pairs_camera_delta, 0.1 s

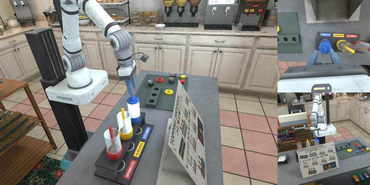R -30 -18 799, 19 83 52, -22 55 -81, 42. Base. Camera 690, -6 -84 -54

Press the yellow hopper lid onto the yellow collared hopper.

position x=+19 y=-26 z=+20 rotation rx=+0.1 ry=-1.2 rz=+0.0 | base forward=+0 left=+0 turn_left=+0.0
